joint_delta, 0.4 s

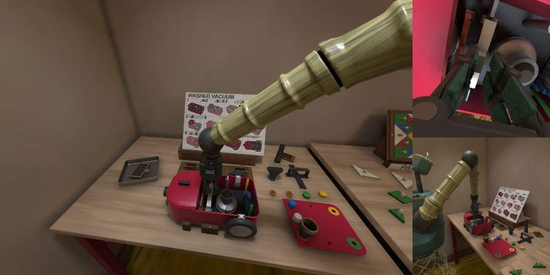R joints 140 1 51 117 -47 -46 67, 525 145 135, 1 -1 -100, 21 -98 1, 18. Torso joints 588. Base. Camera 136 30 623, 81 28 -52, 33 -94 0

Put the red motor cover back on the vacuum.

R526580482535494470458519 B500500500
